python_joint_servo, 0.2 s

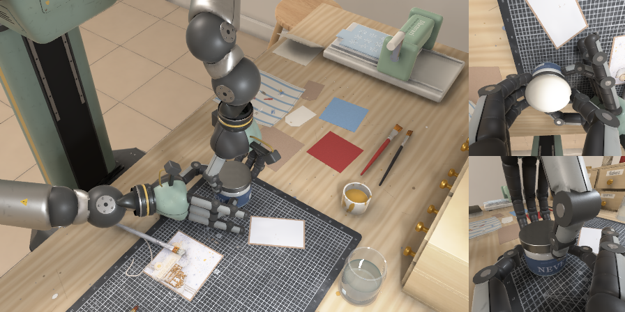R joints 43 59 -85 108 13 8 145, 556 -84 36, 56 81 -16, 82 -57 0, 63, tips 0 -45 144, 23 89 140, 0 36 140, -23 89 140. L joints 110 -11 -127 69 -59 34 -108, 563 -69 65, -3 2 -100, -18 -98 -1, 64, tips 0 43 145, 23 -31 146, 0 -38 146, -23 -32 146. Torso joints 620. Camera 918 -558 772, -40 55 -74, 81 59 0
right.servo_j([0.752, 1.034, -1.476, 1.886, 0.221, 0.148, 2.537])
right.gripper.move(0.063)
right.move_thumb(0.000, -0.045, 0.144)
right.move_index(0.023, 0.089, 0.140)
right.move_middle(0.000, 0.036, 0.140)
right.move_ring(-0.023, 0.089, 0.140)
left.servo_j([1.926, -0.192, -2.209, 1.209, -1.029, 0.591, -1.879])
left.gripper.move(0.064)
left.move_thumb(0.000, 0.043, 0.145)
left.move_index(0.023, -0.031, 0.146)
left.move_middle(0.000, -0.038, 0.146)
left.move_ring(-0.023, -0.032, 0.146)
torso.move(0.620)

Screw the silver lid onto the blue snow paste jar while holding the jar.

right.servo_j([0.756, 1.033, -1.478, 1.876, 0.213, 0.163, 2.535])
right.gripper.move(0.048)
right.move_thumb(0.000, -0.011, 0.137)
right.move_middle(0.000, 0.000, 0.129)
left.servo_j([1.919, -0.194, -2.212, 1.204, -1.030, 0.592, -2.066])
left.gripper.move(0.049)
left.move_thumb(0.000, 0.010, 0.137)
left.move_index(0.023, -0.013, 0.142)
left.move_middle(0.000, -0.020, 0.143)
left.move_ring(-0.023, -0.015, 0.142)
